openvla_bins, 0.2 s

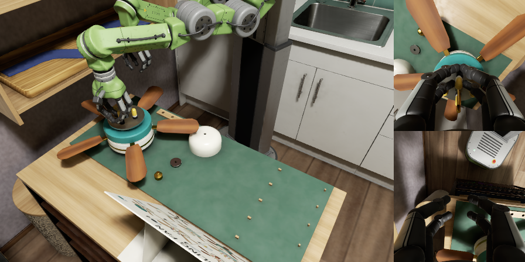R -250 -277 1237, 3 72 69, 89 29 -35, 31, tips 18 -24 146, 18 23 146, -18 23 146, -18 -23 146. L -257 -48 933, 3 72 69, -98 -10 15, 0, tips 19 7 146, 18 -6 146, -18 -15 147, -18 13 146. Base. Camera 786, -3 -72 -69

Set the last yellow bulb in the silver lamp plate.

128 128 128 128 128 128 63 128 128 128 128 128 128 128 128 128 128 128 128 128 128 128 129 128 129 0 128 128 128 128 128 128 128 128 128 128 128 128 128 128 128
